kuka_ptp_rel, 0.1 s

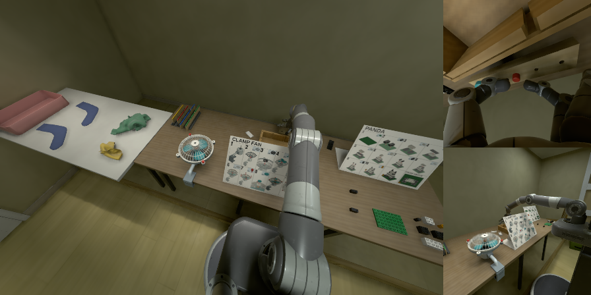R joints -1 78 -8 38 -22 51 -64, 916 -89 35, 35 -24 -91, 55 84 0, 24, tips 0 -25 157, 30 125 157, 0 22 160, -30 123 159. Torso joints 809. Base. Camera 11 181 851, 58 20 -79, 32 -95 0

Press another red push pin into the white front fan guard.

PTP_REL {A1 0.10, A2 0.28, A3 0.04, A4 -0.23, A5 0.02, A6 -0.06, A7 -0.03}
GRIP(14.7)
SET_thumb({thumb_x 0.0, thumb_y 1.0, thumb_z 0.0})
SET_middle({middle_x 0.0, middle_y -1.0, middle_z 0.0})
